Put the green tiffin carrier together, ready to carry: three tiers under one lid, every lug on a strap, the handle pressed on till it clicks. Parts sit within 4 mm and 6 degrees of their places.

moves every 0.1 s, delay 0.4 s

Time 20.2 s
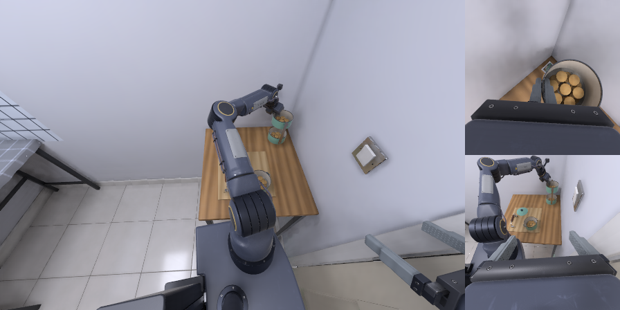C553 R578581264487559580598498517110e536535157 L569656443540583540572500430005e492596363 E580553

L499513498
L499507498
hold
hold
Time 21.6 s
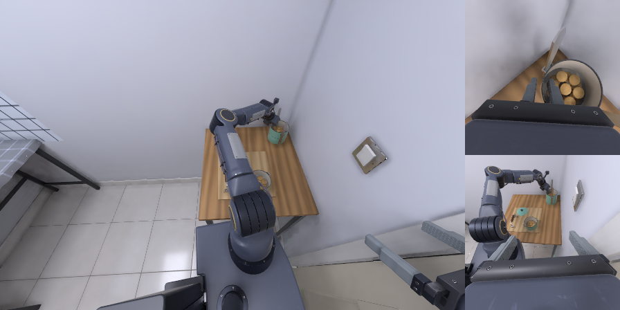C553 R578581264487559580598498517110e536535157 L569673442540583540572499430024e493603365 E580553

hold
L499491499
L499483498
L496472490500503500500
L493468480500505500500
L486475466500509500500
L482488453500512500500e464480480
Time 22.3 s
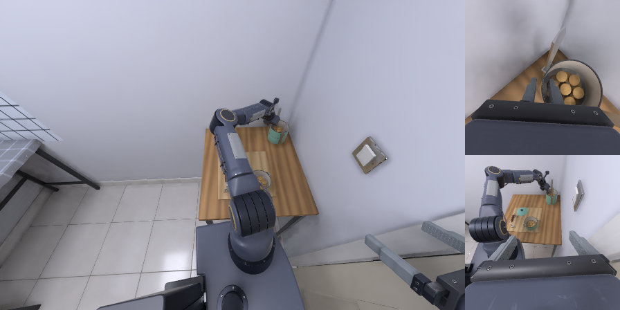C553 R578581264487559579598498517110e536535157 L569671442540583540572499430024e493601364 E580553

L479497447500513500500e462483477
L479499443500514500500
L479501443499515501500
L479502444499515501504
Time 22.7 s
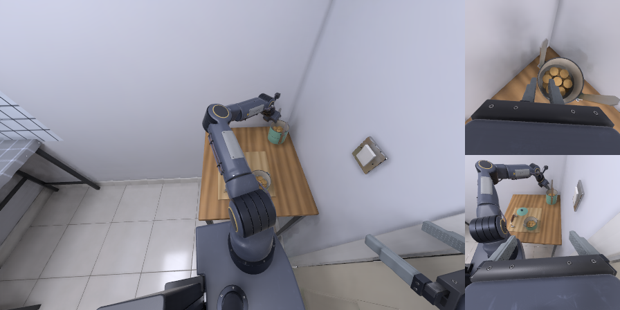C553 R578581264487559580598498517110e536535157 L565661432543583536565500424024e482593358 E580553

L479504445499515500500
L480506445500514500500
L480507445500514500500
L479509445499515501500e471505470
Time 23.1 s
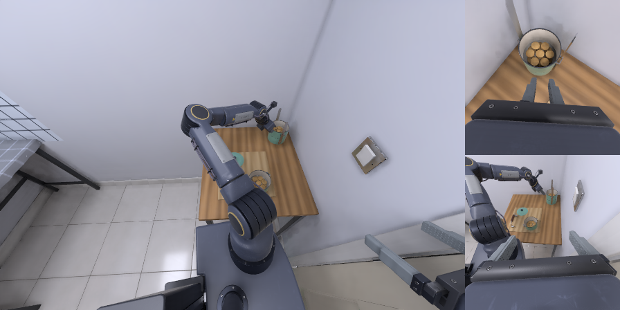C553 R578581264487559579598498517110e536535157 L556661410548583527548500413024e466589348 E580553

L479510446499514501500
L479512445499514500500
L480512448499514500500
L482512453499513500500
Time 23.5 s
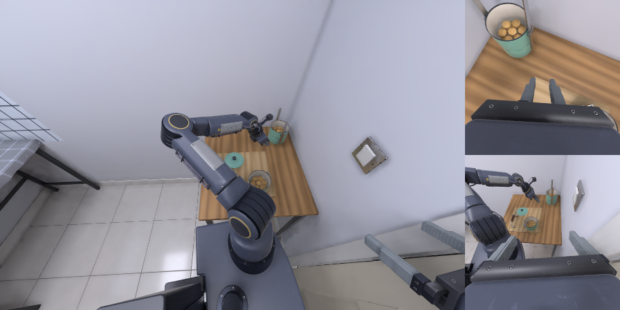C553 R578581264487559579598498517110e537535157 L548664388552583517530501405028e453590336 E580553

L487509464500510501500
L492506476500506501500
L496503488
hold
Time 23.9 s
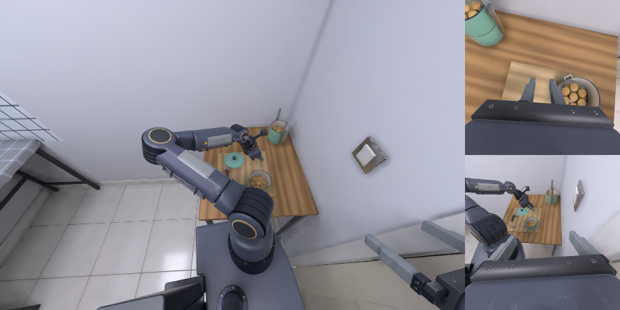C553 R578581265487559579598498517110e537535158 L539668366554584506511500401028e443594323 E580553

L500500499
hold
hold
hold
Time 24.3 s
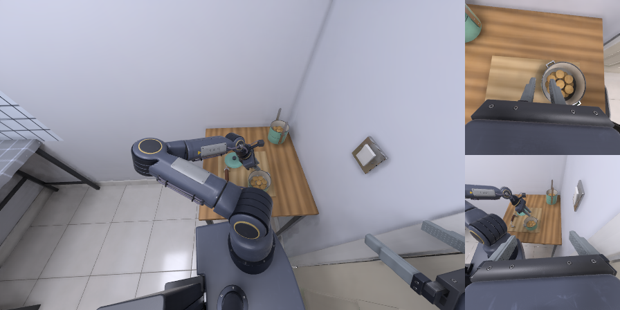C553 R578581265487559580598498517110e537535158 L535671358554584502504500400028e441595319 E580553

L500500500
hold
L501500500
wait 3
L505505499500501500500
L509512499
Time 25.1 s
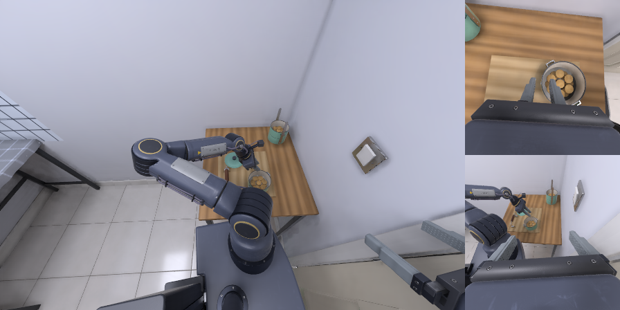C553 R578581264488559580598498517110e537535158 L536671358554584502504500400028e441595319 E580553

L509522499
L505528499
L502525499
L500517499
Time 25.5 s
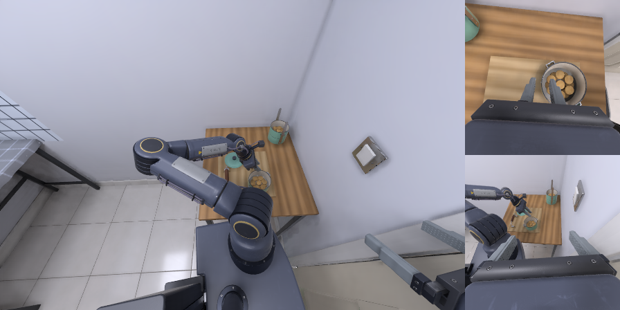C553 R578581264488559580598497517110e537535158 L538673358554584501503500400028e442596322 E580553

L500508499
hold
hold
L500499499500500500472
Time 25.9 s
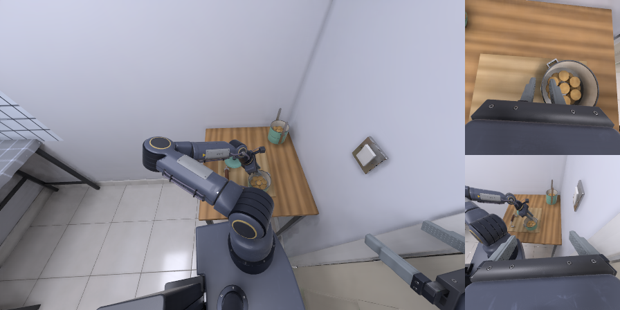C553 R578581264488559580598498517110e537535157 L539683358554584501503500400028e443601326 E580553

hold
hold
hold
hold
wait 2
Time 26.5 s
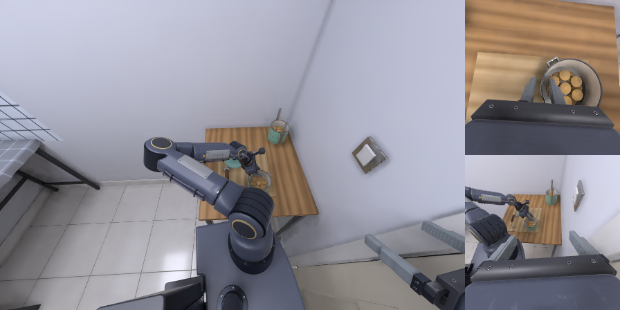C553 R578581264488559580598498517110e537535158 L539684358554584501503500400024e443601327 E580553

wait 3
L500492500
L501483502
L505472510500496500500
L510464521500490500500
L514459530500486499500
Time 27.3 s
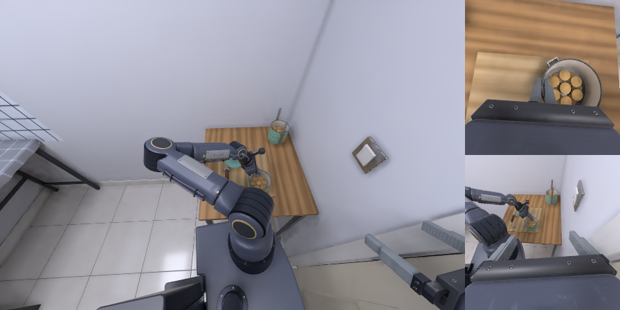C553 R578581264488559580598498517110e537535158 L539684358554584501503500400004e443601327 E580553

L517458535500485499500
L518458538500484499500
L518459539500484500500
L517460539500483500500
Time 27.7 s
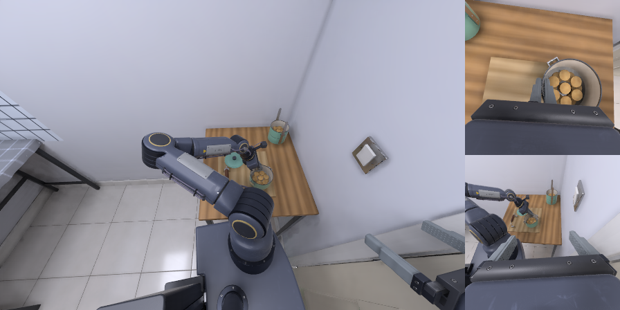C553 R578581264488559580598498517110e537535158 L542672364553585506512500401004e447591328 E580553

L518461539500483500500
L518463541500483499500e532471512
L518463543500482499500e534473512
L517465544500482500500
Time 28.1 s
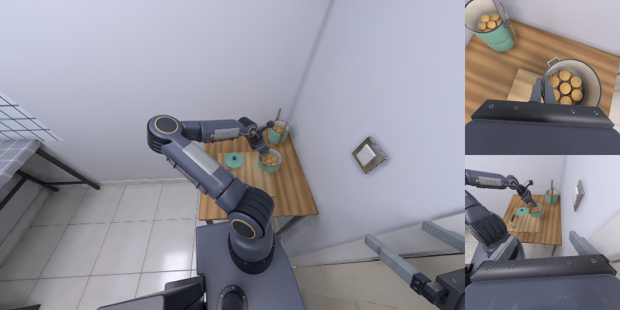C553 R578581264488559580598498517110e536535157 L549655380550584518534500406004e456579333 E580553

L517469544500482500500
L516474546500481500500
L516479547501481500500
L515487548501481500500
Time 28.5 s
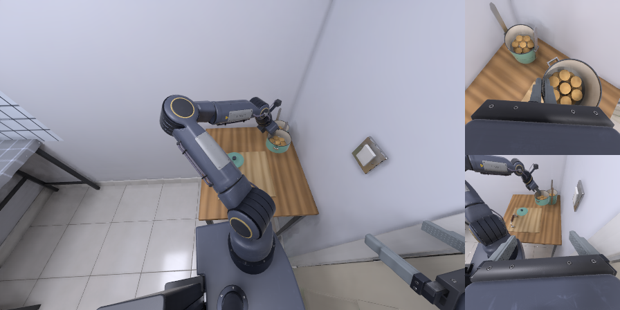C553 R578581264488559580598498517110e536535157 L557641398545584530557499418004e470568338 E580553

L513495546500483499500
L508502534500487499500
L504505521500492500500
L501504508
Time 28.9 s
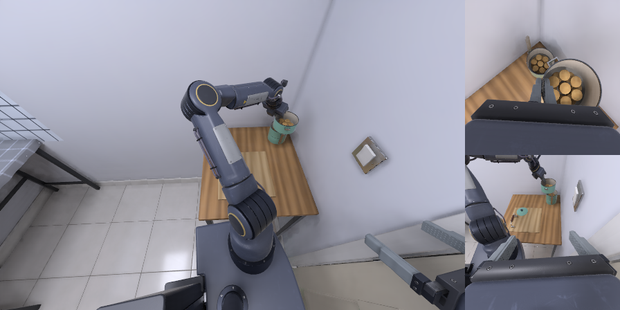C553 R578581264488559580598497517110e536535157 L564631418535584541577500436004e486566346 E580553

hold
L498500499
L498499499500500499500
hold
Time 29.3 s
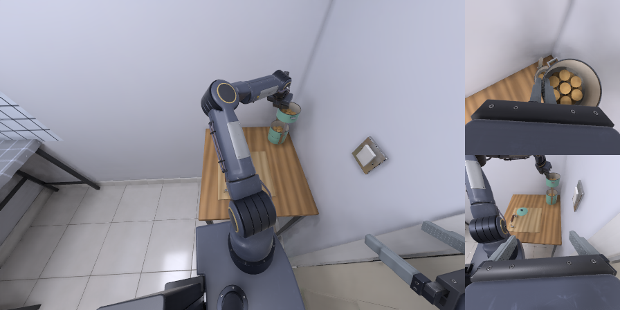C553 R578581264488559580598498517110e536535157 L568632430527585546586500449004e493570352 E580553

L499498500
L499498505
L498499512
L497505519500500499500e506513510
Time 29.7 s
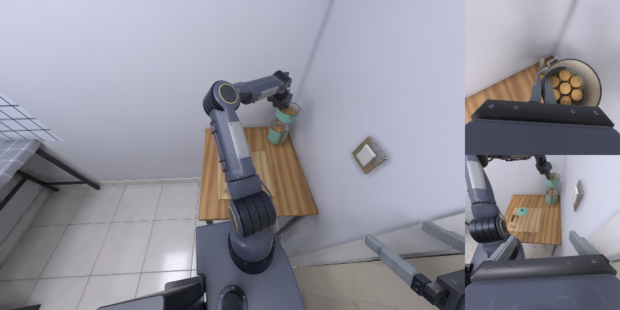C553 R578581264487559580598498517110e536535157 L567632431528584546586499449004e493570352 E580553

L496513521
L498521514500500499500
L499526504
L500521499
